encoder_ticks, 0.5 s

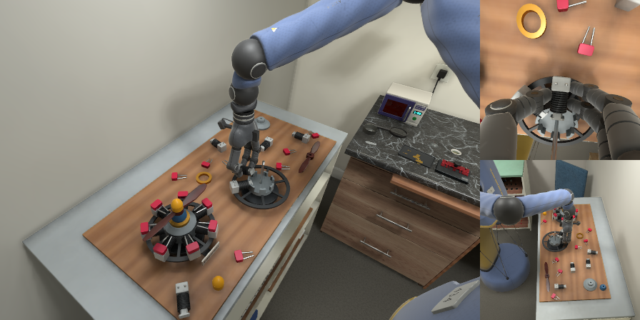R joints 119 33 -126 112 -64 19 -120, 696 -174 79, -7 2 -100, 27 -96 -4, 25, tips 0 -25 175, 15 24 178, -15 23 177. Torso joints 636. Base. Camera 249 267 672, 54 -51 -66, -66 -75 4
3404,2423,616,3326,1322,2269,680,25,0,-25,175,15,24,178,-15,23,177,636,0,0,2048

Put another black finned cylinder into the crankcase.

3417,2400,615,3268,1306,2306,670,53,0,-39,176,15,37,178,-15,36,178,637,0,0,2048
